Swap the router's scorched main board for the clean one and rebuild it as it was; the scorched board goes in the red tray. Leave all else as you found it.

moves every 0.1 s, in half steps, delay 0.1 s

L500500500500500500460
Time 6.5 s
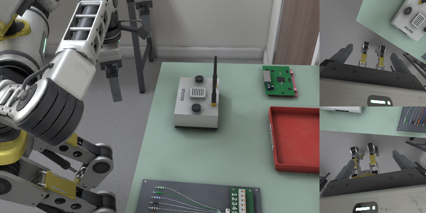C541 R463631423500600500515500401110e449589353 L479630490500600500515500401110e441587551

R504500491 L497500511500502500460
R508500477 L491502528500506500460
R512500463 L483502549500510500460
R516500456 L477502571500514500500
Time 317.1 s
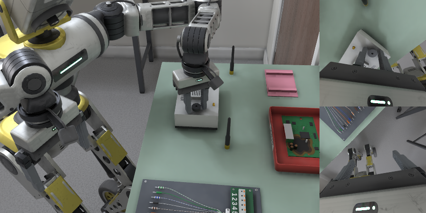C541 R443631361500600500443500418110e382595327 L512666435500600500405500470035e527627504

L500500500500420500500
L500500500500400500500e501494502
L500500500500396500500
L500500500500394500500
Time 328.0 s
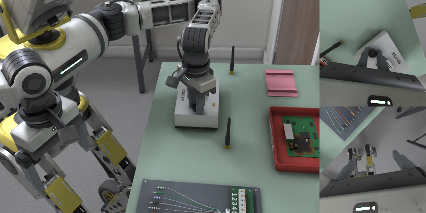C541 R443631361500600500443500418110e382596327 L512666435500600500468500595024e526624505

L500500500500604500500
L500500500500602500500e500496500
L500500500500602500500
L500500500499604498500
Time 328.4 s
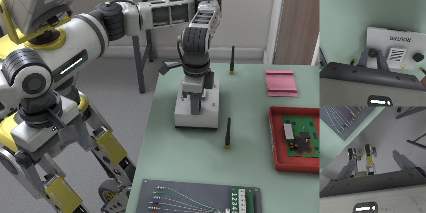C541 R443631361500600500443500418110e382596327 L512666435500600500535500594024e526625505

L499500498499604498500
L499500498500604500500
L499500498500604500500
L499500498500604500500
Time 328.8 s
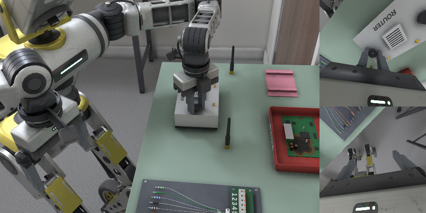C541 R443631361500600500443500418110e382596327 L512666435500600500595500532024e526626505

L499500498500604500500e501496502
L499500498500602500500
L499500498500602500500
L499500498500604500500
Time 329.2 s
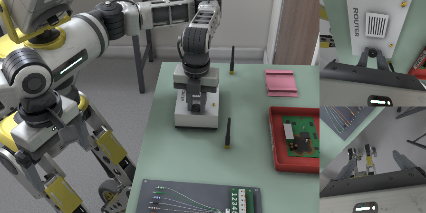C541 R443631361500600500443500418110e382595327 L512666435500600500593500464024e526625505

L499502498500604500500
L498502499500604500500
L498502499500604500500
L498502499500604500500
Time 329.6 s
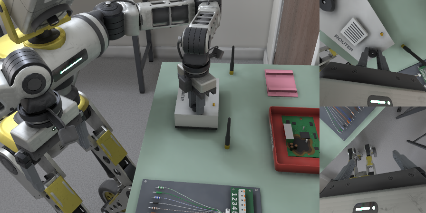C541 R443631361500600500443500418110e382595327 L513667435500600500531500405024e526626504

L498502499500604500500
L498502499500604500500e501496502
L498502501501602502500
L498502501501588502500
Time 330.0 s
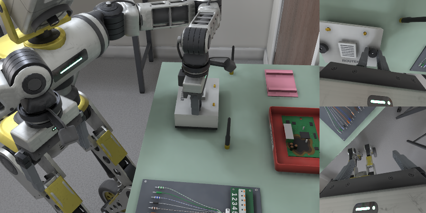C541 R443631361500600500443500418110e382596327 L513667435500600500456500410025e527626504

L500502500500568500500
L500502500500558500500
L500500500500554500500
L500500500500536500500
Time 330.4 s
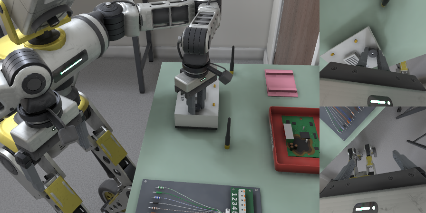C541 R443631361500600500443500418110e382596327 L512667435500600500421500439025e526627504

hold
hold
hold
hold
L499500498500514500500
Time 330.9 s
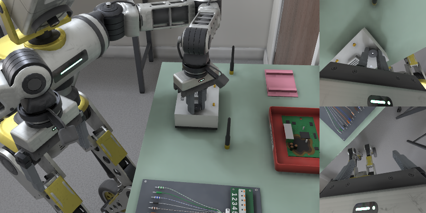C541 R443631361500600500443500418110e382596327 L512667435500600500412500453024e526627504

L499500498500528500500
L500500500500536500500
L500500500500534500500
L500500500500522500500
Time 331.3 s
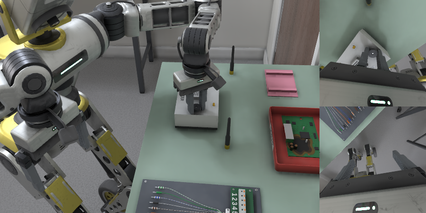C541 R443631361500600500443500418110e382596327 L512667435500600500406500467024e527627504

hold
hold
hold
hold
L500500500500518500500
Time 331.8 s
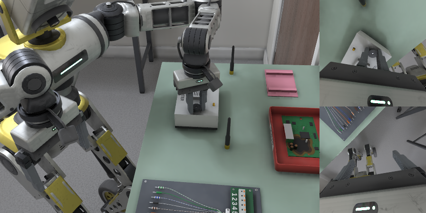C541 R443631361500600500443500418110e382596327 L512667435500600500403500475024e527627504

L500500500500532500500
L500500500500536500500
L500500500500534500500
L500500500500522500500
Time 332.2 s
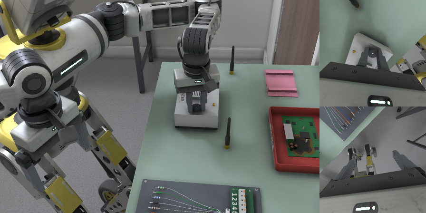C541 R443631361500600500443500418110e382596327 L512667435500600500400500495025e527627504

hold
hold
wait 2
L500500500500502500513
hold
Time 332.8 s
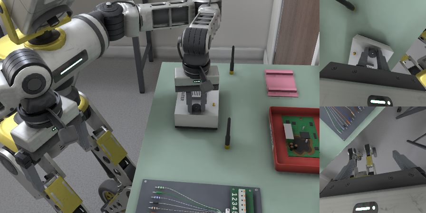C541 R443631361500600500443500418110e382596327 L512667435500600500400500501025e527627504

hold
hold
L500496500500492500500
L500486500500474500500
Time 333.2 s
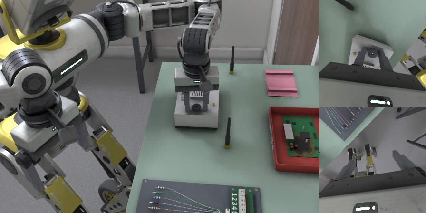C541 R443631361500600500443500418110e382596327 L512667435500600500400500502038e527627504

L502476499500450500500
L503468495500428500500e503474495
Re502500499 L505466490500414500500e502458493
L512468484500406500500e502464487
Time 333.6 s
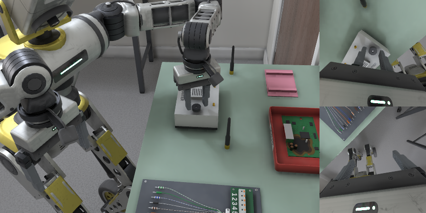C541 R443631361500600500443500418110e382596327 L513661434500600500409500459038e527622503

L519474478500404500500e503476482
L523480472500404500500e503480476
L528484467500404500500
L529488464500404500500
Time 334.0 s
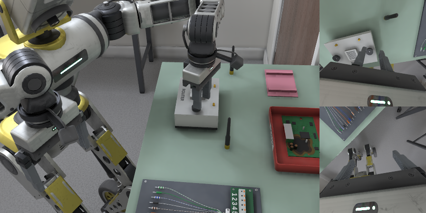C541 R443631361500600500443500418110e382596327 L517655429500600500459500409038e528617497

L529490464500404500500
L531488464500404500500
L531486464500404500500
L529488464499404498500
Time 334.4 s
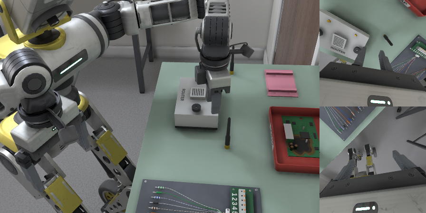C541 R443631361500600500443500418110e382596327 L524653421499600501531501405038e528615489

L528490467499406498500
L525494470500410500500
L520498477500422500500
L513504486499442498500
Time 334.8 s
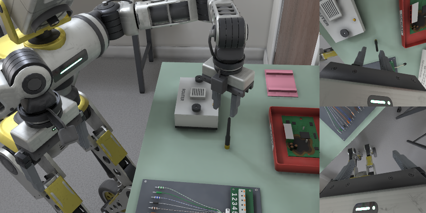C541 R443631361500600500443500418110e382596327 L530651414499600501585501447038e528613483

L506506492498462499500e499492496
L501506498498478501500
L500504500500488500500
L500504500500492500500
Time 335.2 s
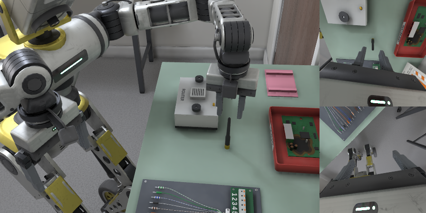C541 R443631361500600500443500418110e382596327 L531652412500600500595500470038e528612483

hold
hold
hold
hold
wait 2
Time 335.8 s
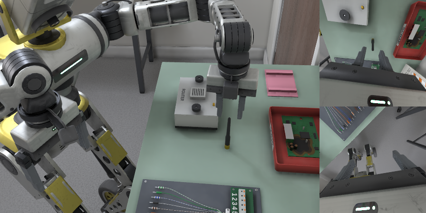C541 R443631361500600500443500418110e382596327 L531652412500600500596500474038e528613483

L500520500500500500492
L500542500
L500564500
L500576500
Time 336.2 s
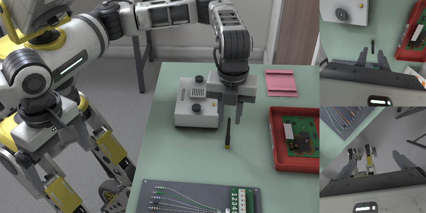C541 R443631361500600500443500418110e382596327 L531659412500600500596500474030e528615483

L500570500
L500554500
L500534500
L500520500
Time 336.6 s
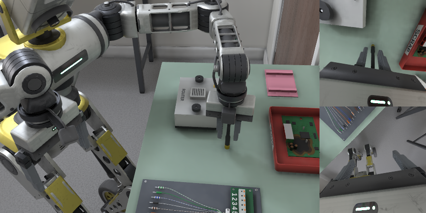C541 R443631361500600500443500418110e382596327 L531673412500600500596500474030e528622484

L500510500
hold
hold
hold
L500500500500500500479
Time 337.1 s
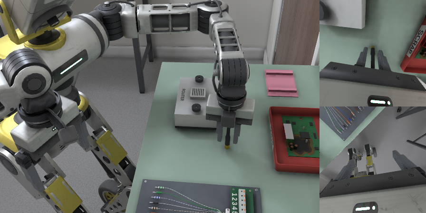C541 R443631361500600500443500418110e382596327 L531674412500600500596500474030e528623484

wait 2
L500500500500500500496
hold
L500500500500500500496
L500488500
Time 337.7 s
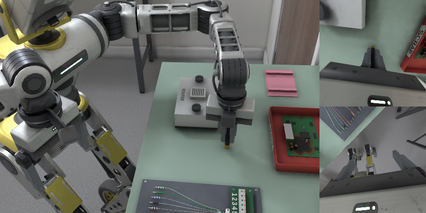C541 R443631361500600500443500418110e382596327 L531674412500600500596500474012e528623484

L500468500
L498450507500480500500
L495442520500446500500
L494448531500418500500
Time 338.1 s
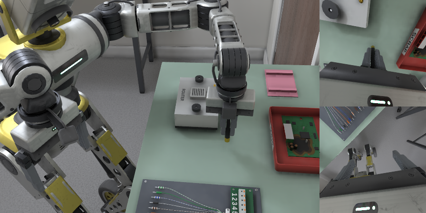C541 R443631361500600500443500418110e382596327 L531667413500600500599500485012e528620485

L492466536500406500500
L492478536501400502500
L492486536501398502500
L492486536502398499500e496488537
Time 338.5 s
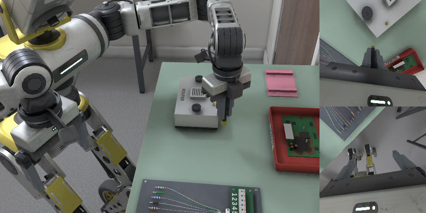C541 R443631361500600500443500418110e382596327 L529659422500600499578500562012e528617494

L490486538502398499500e494482537
L492486538501398502500
L492486536501398502500
L492488536500398500500
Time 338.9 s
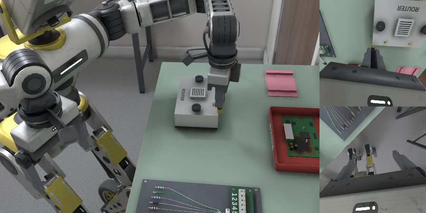C541 R443631361500600500443500418110e382596327 L527656431500600500512500599012e527614502

L491488534500398500500
L492492531501400502500
L494498529501402502500
L496504522500414500500
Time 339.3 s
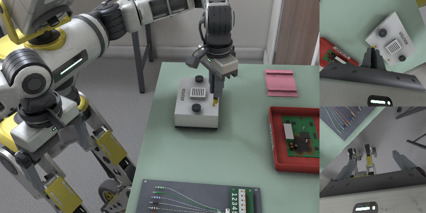C541 R443631361500600500443500418110e382596327 L525654438500600500440500580012e525613509

L497508511500432500500
L499510504500454500500e497494505
L499510502500472500500
L498506501500484500500
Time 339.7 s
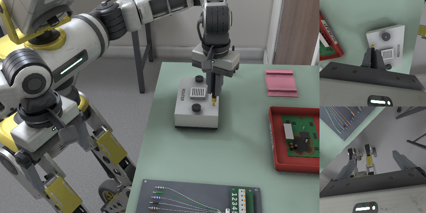C541 R443631361500600500443500418110e382596327 L525656439500600500415500553012e524613510

L500504500501492502500
L501502498500496500500
hold
hold
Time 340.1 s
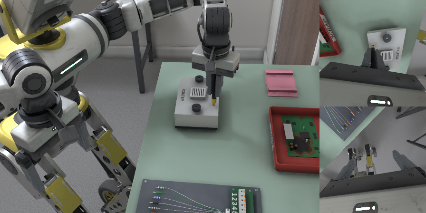C541 R443631361500600500443500418110e382596327 L525657439500600500412500548012e524613511

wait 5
L501506502
L501510502
L500512500
L500512500
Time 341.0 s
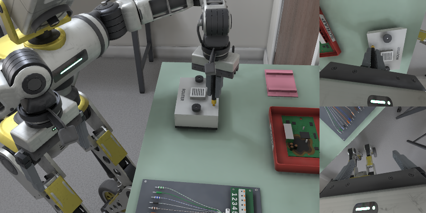C541 R443631361500600500443500418110e382596327 L525658439500600500412500548012e524614511

hold
hold
hold
L500500500500544500500
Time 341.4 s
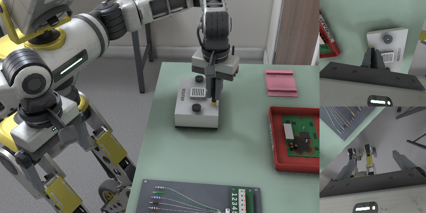C541 R443631361500600500443500418110e382596327 L525659439500600500412500548012e524614511

L500500500500590500500
L500500500500606500500
L500500500500606500500
L500500500502606499500
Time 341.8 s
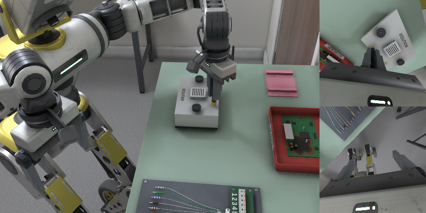C541 R443631361500600500443500418110e382596327 L525659439500600500458500591012e524615511

L500500500502608499500e501498496
L500500500500608500500
L500500500500606500500
L500500500500606500500
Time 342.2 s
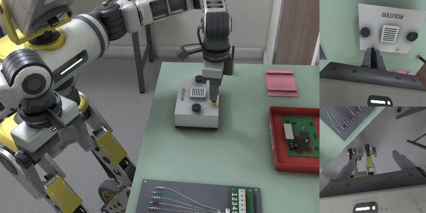C541 R443631361500600500443500418110e382596327 L525659439500600500546500589012e525616510

L499500498500608500500
L499500498500608500500e501502502
L499500498500606500500
L499500498500606500500
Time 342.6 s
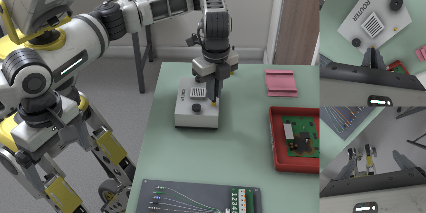C541 R443631361500600500443500418110e382596327 L525659439500600500596500527012e525617510

L499500498500608500500
L499500498500608500500e500498500
L499500498500608500500
L498500499500606500500
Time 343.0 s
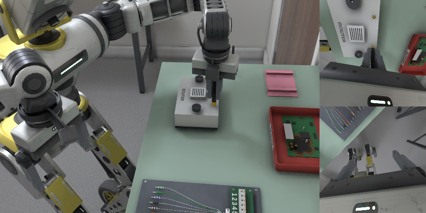C541 R443631361500600500443500418110e382596327 L525659439500600500585500448012e525618510

L498500499500606500500
L498500499500608500500
L498500499500608500500
L498500499500608500500e500498500
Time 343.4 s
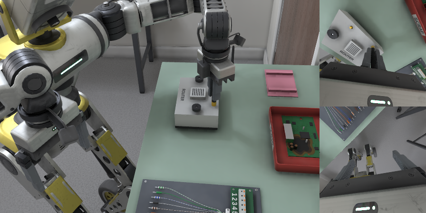C541 R443631361500600500443500418110e382596327 L525660439500600500531500405012e525619510

L498500501500608500500
L498500501500608500500
L498500501500606500500
L498500501500606500500
